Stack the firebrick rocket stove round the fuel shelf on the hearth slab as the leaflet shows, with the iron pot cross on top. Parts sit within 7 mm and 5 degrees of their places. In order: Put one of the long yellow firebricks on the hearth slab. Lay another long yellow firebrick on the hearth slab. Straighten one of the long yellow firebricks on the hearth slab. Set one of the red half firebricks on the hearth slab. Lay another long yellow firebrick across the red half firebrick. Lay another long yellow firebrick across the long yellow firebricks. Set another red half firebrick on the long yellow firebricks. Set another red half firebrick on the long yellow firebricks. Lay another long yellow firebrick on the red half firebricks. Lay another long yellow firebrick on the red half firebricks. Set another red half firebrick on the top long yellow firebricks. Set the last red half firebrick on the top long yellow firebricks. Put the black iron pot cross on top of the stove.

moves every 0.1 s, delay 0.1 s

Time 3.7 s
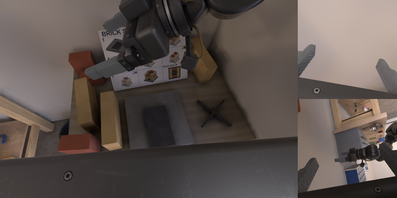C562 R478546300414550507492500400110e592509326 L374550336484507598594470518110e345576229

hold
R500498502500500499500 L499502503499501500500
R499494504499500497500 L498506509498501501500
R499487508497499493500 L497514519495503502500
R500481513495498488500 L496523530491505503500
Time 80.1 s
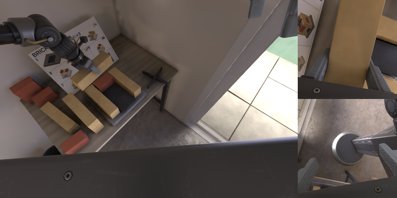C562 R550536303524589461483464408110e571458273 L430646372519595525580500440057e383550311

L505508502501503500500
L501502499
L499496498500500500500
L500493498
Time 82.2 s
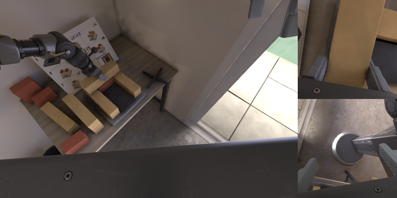C562 R550536303524589461483464408110e571458274 L433664375521595524575500434057e390563314

L501499498500500500500
Le501498501
L499502499
L499495500
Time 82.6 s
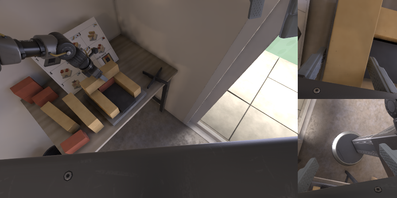C562 R550536303524589461483465408110e571458274 L433663375521595524575500434074e390562315

L498487497500499500500
L495474493500495500500
L492465489500491500509
L486465484500486500500
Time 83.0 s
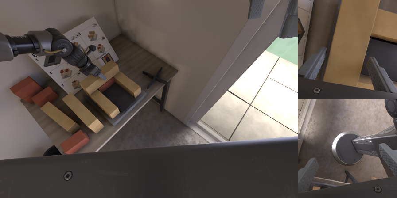C562 R550536303524589461483464408110e571458274 L431654373520595525579500439076e385556313

L482473479500483500500
L480482477500481500500
L479487476499480500500
L480492476499480500500
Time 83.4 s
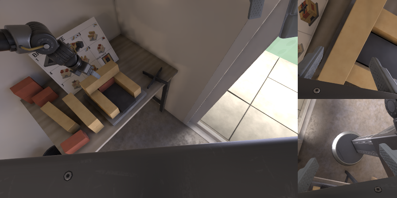C562 R550536303524589461483464408110e571458274 L424646364513595530592500460083e375551306

L480494476500480500500
L480497476500480500500e485496486
L479498476499480500500
L480500476499480500500
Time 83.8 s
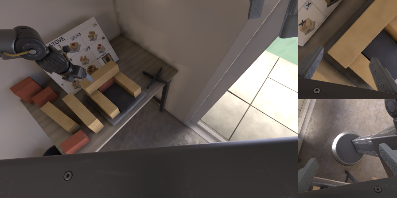C562 R550536303524589461483464408110e571458275 L415644354504595532599500487083e369550300

L480500475500480500500
L480500475500480500500
L480500475500480500500
L480500475499480500500
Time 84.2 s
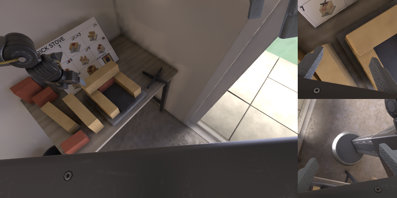C562 R550536303524589461483464408110e571458275 L407644345495595532599500515083e364550294

L480500475499480501500
L480500475500480501500
L480501475500480500500e492496491
L480502475500480500500e492498491
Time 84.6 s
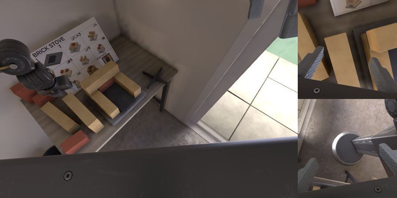C562 R550536303523589461483464408110e571458274 L399644334487595529591500542083e360550290

L480502475499480500500e493500491
L480505474499480500500e493501491
L480507474500480500500e494502490
L480511475500480500500
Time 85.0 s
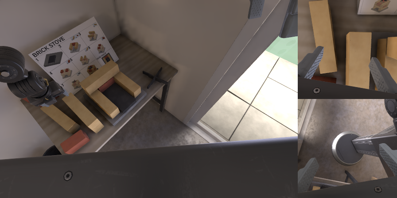C562 R550536303524589461483464408110e571458274 L392646326480595525578500563083e358550287

L481516475499480501500
L483523478499483501500
L487528483500487500500
L492525490500492500500
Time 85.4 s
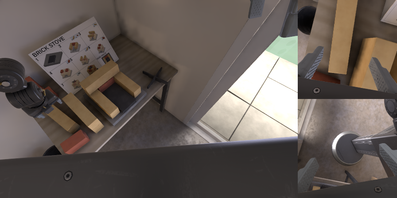C562 R550536303523589461483464408110e570458274 L385653316474595519560500580083e356553284

L497517495
L500508499
hold
L500500500
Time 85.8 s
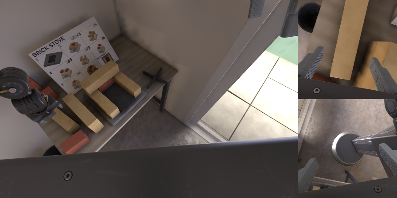C562 R550536303524589461483464408110e570458274 L384659314473595517556501583083e356558283

L500500500
hold
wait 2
L500501501
hold
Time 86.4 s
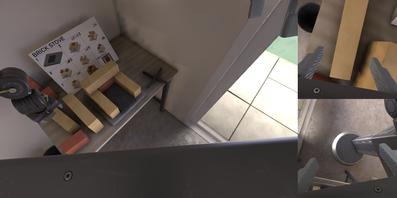C562 R550536303524589461483464408110e570458274 L384659314473595517556500583083e356558283

L500501501
hold
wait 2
L498504501
L496510502
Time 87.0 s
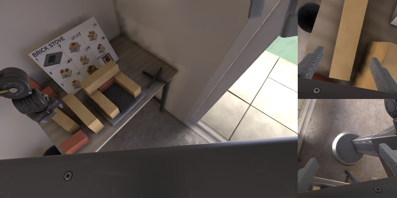C562 R550536303524589461483464408110e570458274 L384659315473595517556500583083e356558283

L493521504
L490530507
L488536508
L488536508e504517501
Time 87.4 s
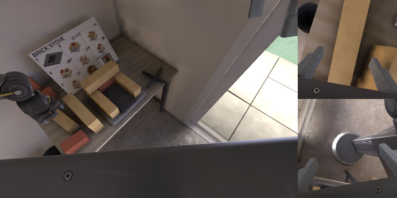C562 R550536303523589461483465408110e570458274 L381667317473595517556501583083e356562283

L489534507e505515503
L491528507
L493523505
L494518504
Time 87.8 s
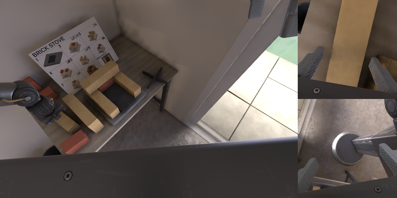C562 R550536303523589461483464408110e570458274 L376682320473595517556501583083e359570284

L496512503
L498507502501500500460
L499504500501500500460
L500502500500500500460
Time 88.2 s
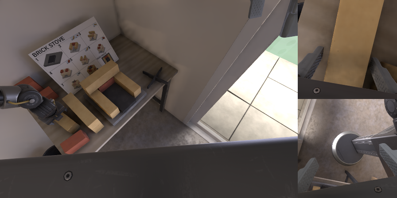C562 R550536303524589461483464408110e570458274 L375686321473595518556500583083e360572284

L500501499500500500460
L500500500500500500460
L500500500500500500490
L500500500500500500490
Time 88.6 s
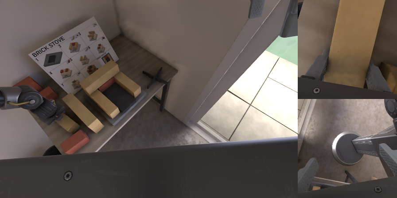C562 R550536303524589461483464408110e570458274 L375687321473595518556500583057e360572284

L500500500500500500490
hold
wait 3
L500494500
L500486500
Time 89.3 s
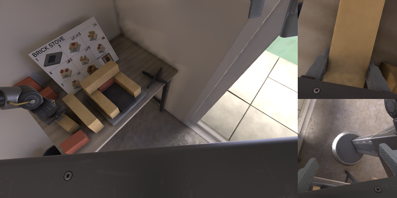C562 R550536303524589461483464408110e570458274 L375687321473595518556500583057e360572284

L501471500
L504455502501501500500
L507438502501502500500e488464493
L510432502501504500500
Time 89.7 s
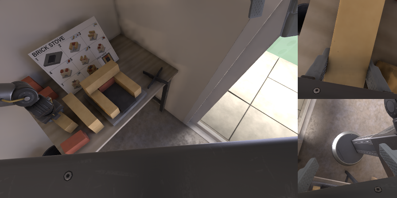C562 R550535303524589461483464408110e571458273 L375676320474595517557500582057e357564281

L513432504501506500500
L517437506501508501500
L522439508501512501500
Re501500500 L529442510501515500500e505471510
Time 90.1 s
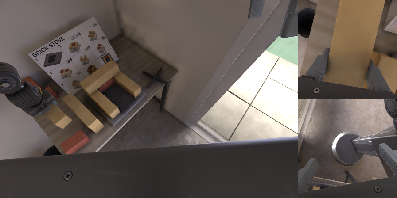C562 R550536303524589461483464408110e571458274 L380652322476595520564500577057e354552280

L535452511500518500500e508473515
Re501500500 L540461512501520500500e513480520
L542473511501521501500e515487522
L541481511501521500500e516493523
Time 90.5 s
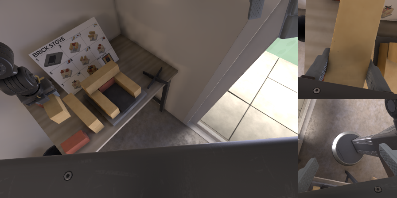C562 R550536303524589461483464408110e571458274 L393637326482595525581500559057e358545286

L540488511501520500500e517495523
L540492511501520500500e517495521
L540494509500520500500e518499522
L540494509500520500500e518498520
